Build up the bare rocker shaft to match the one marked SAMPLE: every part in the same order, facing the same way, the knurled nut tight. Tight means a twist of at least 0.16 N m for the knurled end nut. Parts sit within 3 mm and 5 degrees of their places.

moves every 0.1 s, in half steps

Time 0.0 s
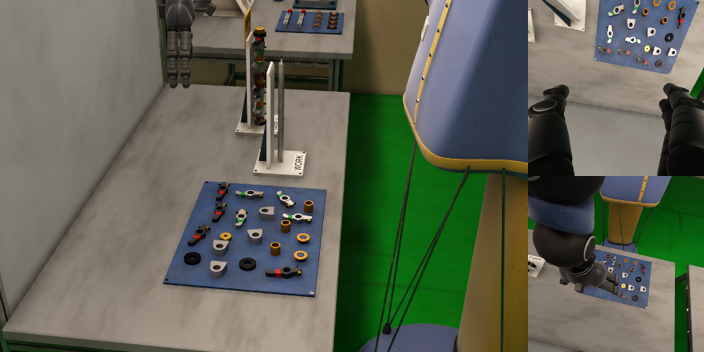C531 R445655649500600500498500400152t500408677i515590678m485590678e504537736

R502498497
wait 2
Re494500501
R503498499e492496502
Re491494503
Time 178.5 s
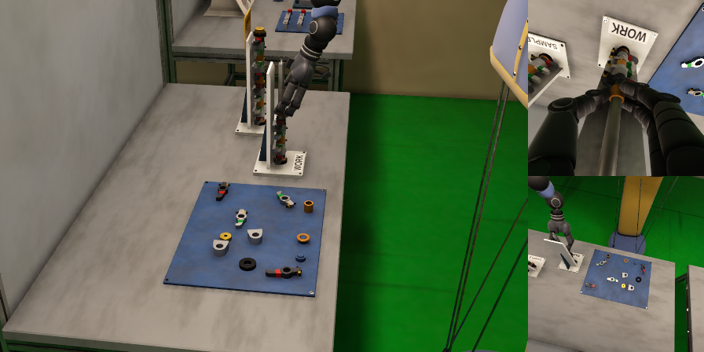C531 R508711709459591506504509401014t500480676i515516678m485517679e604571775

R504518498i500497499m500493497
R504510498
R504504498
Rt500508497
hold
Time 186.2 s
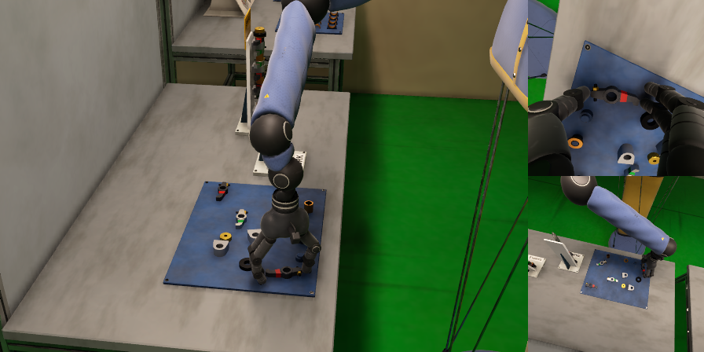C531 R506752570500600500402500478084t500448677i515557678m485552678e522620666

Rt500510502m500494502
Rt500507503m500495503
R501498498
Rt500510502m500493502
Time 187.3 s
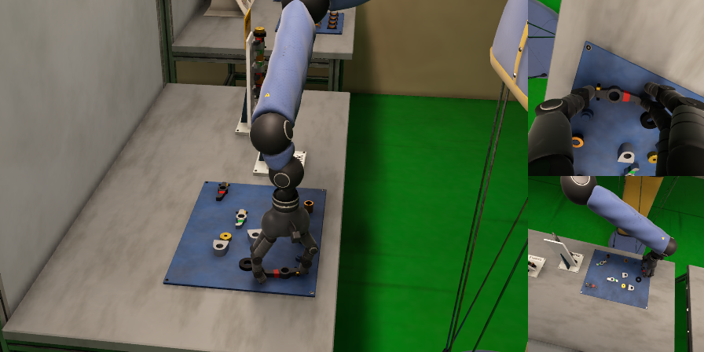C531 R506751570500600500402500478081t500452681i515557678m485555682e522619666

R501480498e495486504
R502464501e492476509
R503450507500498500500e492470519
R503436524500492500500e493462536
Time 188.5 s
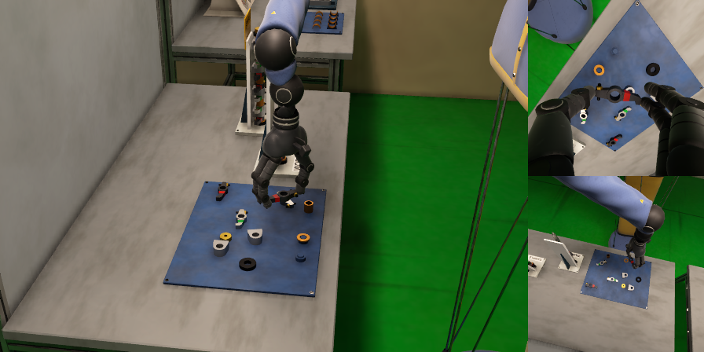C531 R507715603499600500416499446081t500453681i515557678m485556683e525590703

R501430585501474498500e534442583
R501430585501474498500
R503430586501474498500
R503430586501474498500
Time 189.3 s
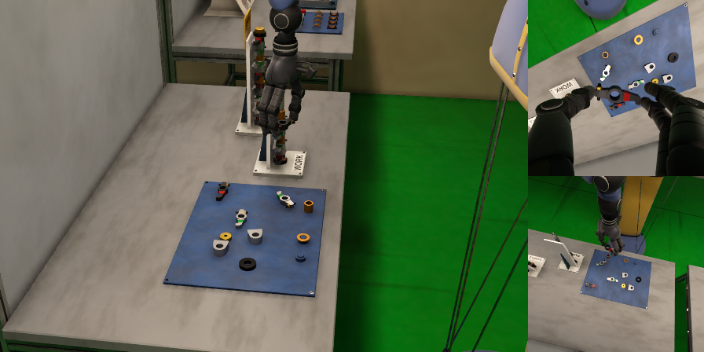C531 R507685642499600500444499417081t500453681i515557678m485556683e546566737

R503432586501474498500
R502432588501474498500e567456561
R502434588503474499500
R502440588503476499500
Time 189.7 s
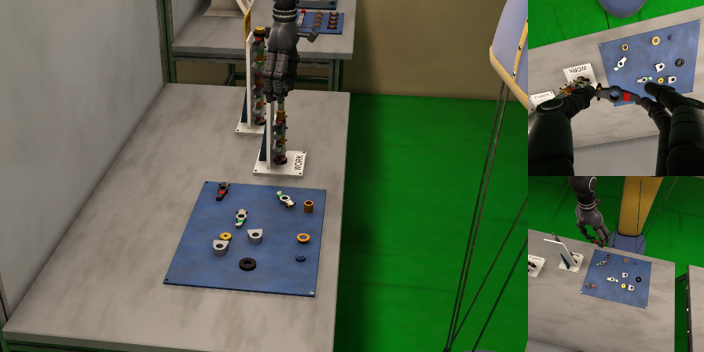C531 R507671662500600500462499407081t500453681i515557678m485556683e561557751

R503446593501476498500
R503454598501478498500
R503464600503480499500e574488547
R503474605502482501500e577492544
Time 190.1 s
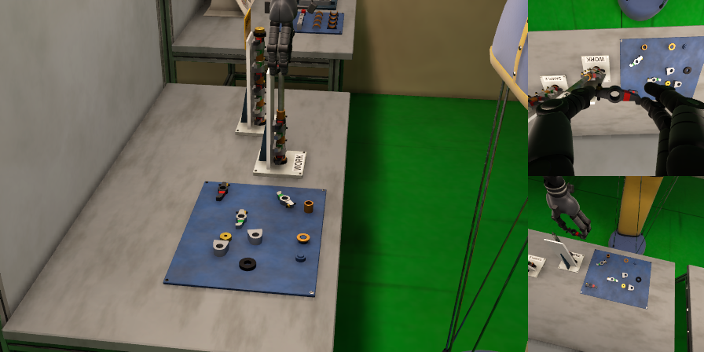C531 R507662684500600499479499402081t500453681i515557678m485556683e578554762

R504484603503482499500e572498540
R503496598503484499500e559486530
R502508583503486499500e546470521
R502516547e522482507
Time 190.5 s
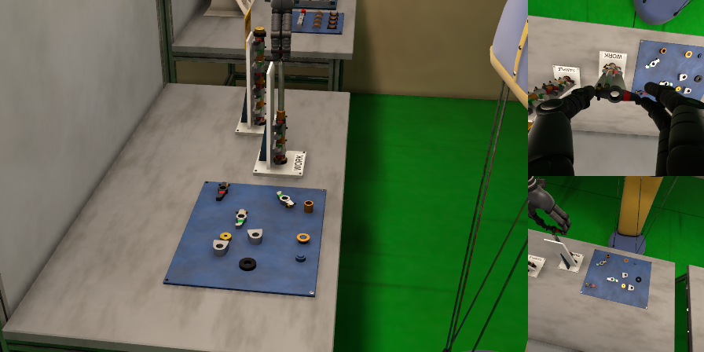C531 R507661705500600500491500400081t500453681i515557678m485556683e591550769

R502522516502498501500e506498502
R503520499e498508499
R502508497
R504504498
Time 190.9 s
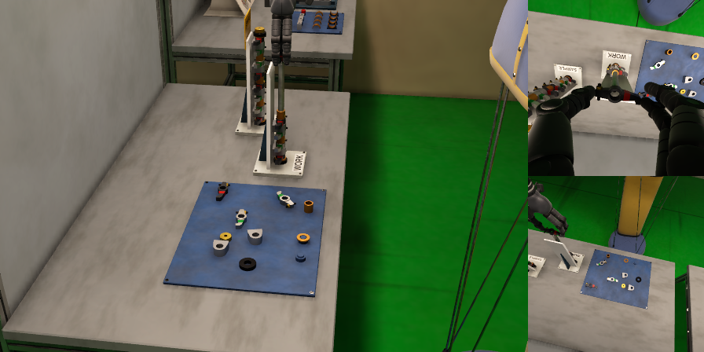C531 R507666708500600500492500400081t500453681i515557678m485556683e591550769

hold
hold
hold
hold
hold
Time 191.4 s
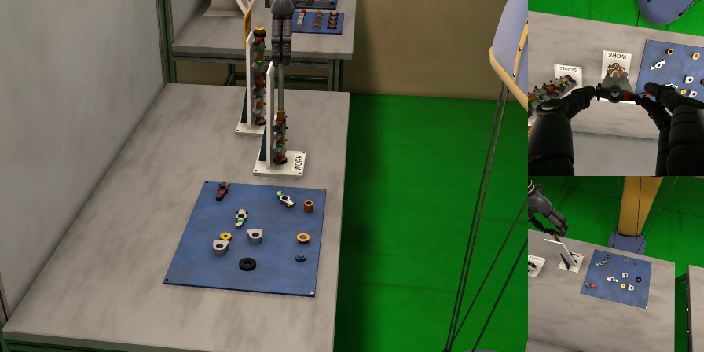C531 R507666708500600500492500400081t500453681i515557678m485556683e591550769

R504504498
R504514498
R503518499
R501516498
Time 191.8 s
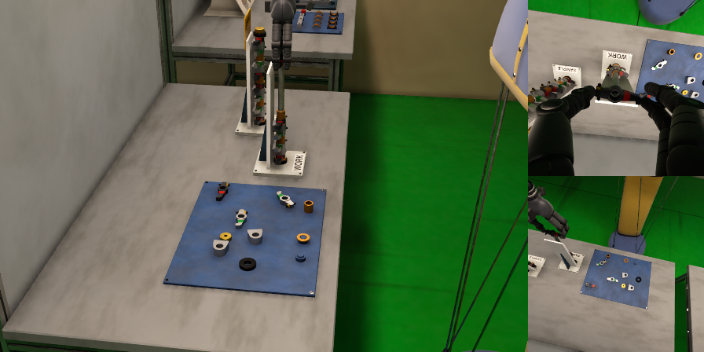C531 R507670708500600500492500400081t500453681i515557678m485556683e591551769

R502514497
R502512497
R502510497
R502508497
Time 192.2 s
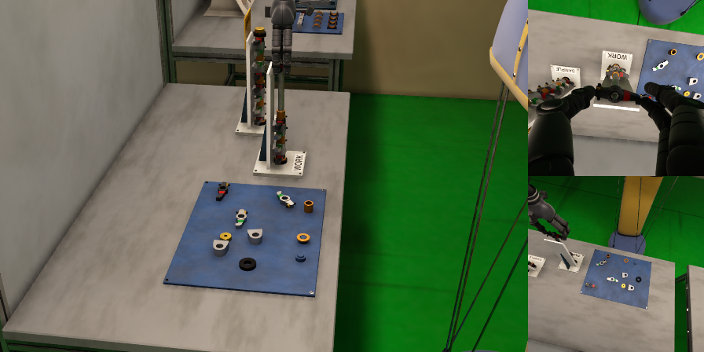C531 R508673708500600500492500400081t500453681i515557678m485556683e590553769

R502504497
hold
hold
R504512498501500506500
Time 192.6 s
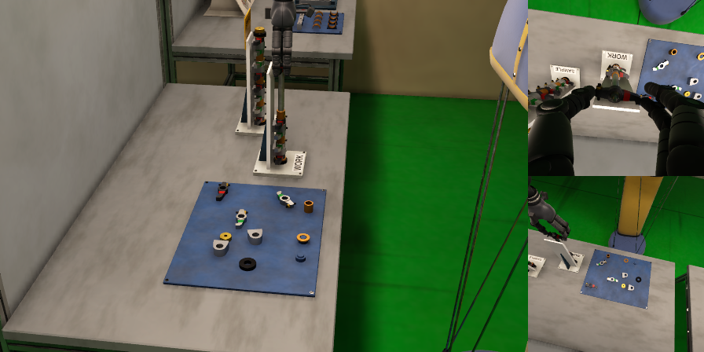C531 R508674708500600500492500400081t500453681i515557678m485555683e590553769

R504532498502500511500
R507546497504500519500
R509550497506500528500
R509552497507500533500e548532522
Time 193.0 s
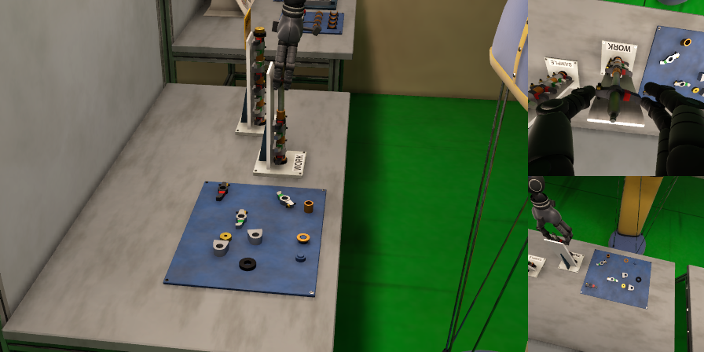C531 R508685708484599504492503400081t500453681i515557678m485556683e595558771

R509550497507500533500e549530520
R509552494507500533500e546532518
R508558496506500530500
R507558497503500521500
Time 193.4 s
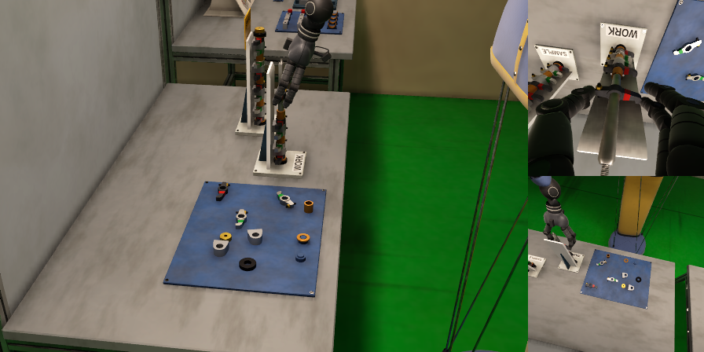C531 R509698708464593509490506401081t500453681i515557678m485555683e602565774

R505552496
R504540498
R504528498
R504514498e511518502
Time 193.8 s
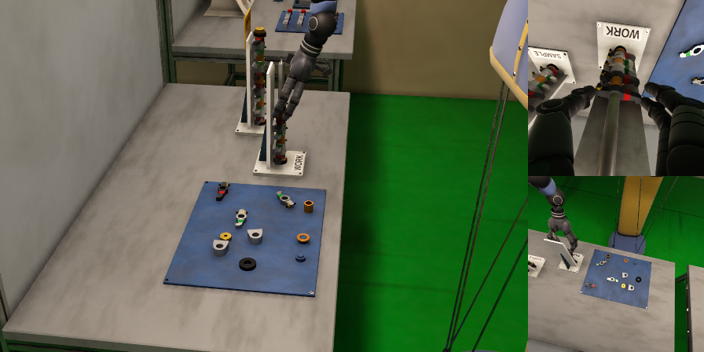C531 R509707708462592509490506401081t500453681i515557678m485555683e602569774

R504506498e512516503
R504502498e509510504
hold
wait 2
Rt500482499i500511499m500512499
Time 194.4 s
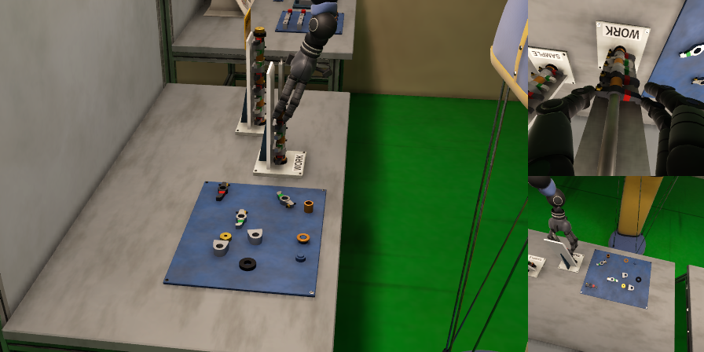C531 R509707708461592509490505401081t500453681i515557678m485555683e603571774

Rt500483499m500514499
Rt500483499
Rt500488497i500506500m500511497
Rt500494496m500504497
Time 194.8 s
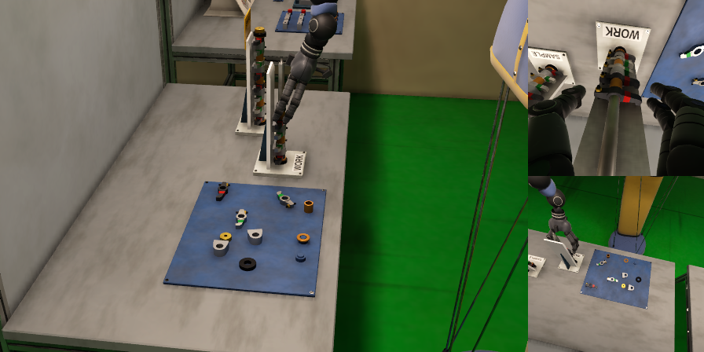C531 R509708708461592509490505401112t500434680i515568678m485569682e603571774

Rt500499497m500504498
Rt500503498m500500498
R501498498t500503499
Rt500502500m500499499
Rt500502500
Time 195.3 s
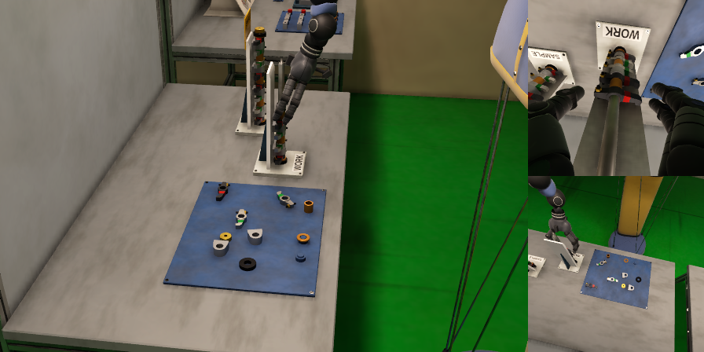C531 R509708708461592509491505401113t500435677i515570678m485571678e603571774

hold
hold
R518492495t500503500i500491500m500493500
R532486492t500507500i500488500m500489500
R547480490t500507500i500488500m500489500
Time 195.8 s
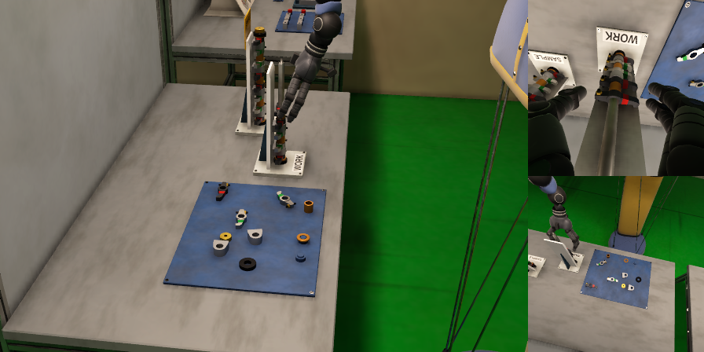C531 R512707707461592509491505401103t500439677i515563678m485565678e605571775

R554480483i500488500m500489500
R548490457496508495500t500503500i500488500m500489500
R529502428491516492500t500503500i500488500m500489500e442504479
R506514408491522489500t500505500i500488500m500488500e396506462
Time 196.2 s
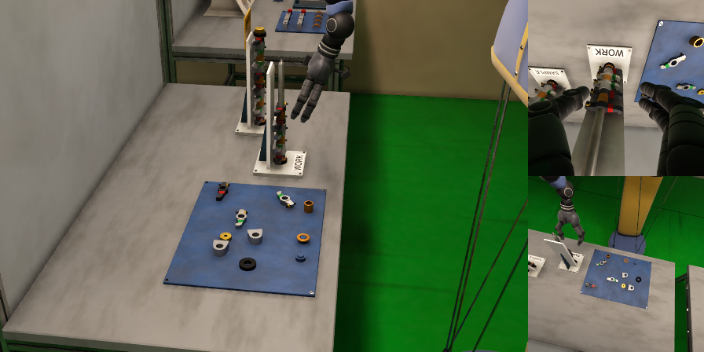C531 R522705699464593508485502401084t500444677i515549678m485552678e603571774

R489524401490524486500t500507500i500488500m500488500e376512449
R482528400489524483500t500510500i500488500m500488500e376518442
R482526400490526486500t500512500i500489500m500488500e381520433
R481524401491528489500t500512500i500495500m500494500e391522430
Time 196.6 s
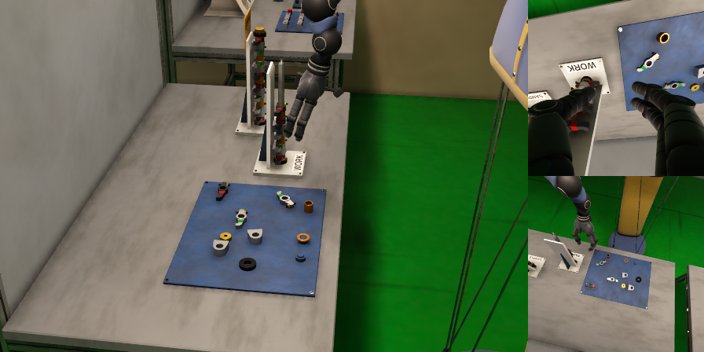C531 R518712677475597506466497406060t500454677i515536678m485538678e576575761

R479526402491528489500t500512500i500496500m500494500e400528427
R473526403491528489500t500501500e409528428
R465526405492528490500t500503499i500494499m500493499e414528424
R461526407494530491500t500501500i500499500m500499500e420532421
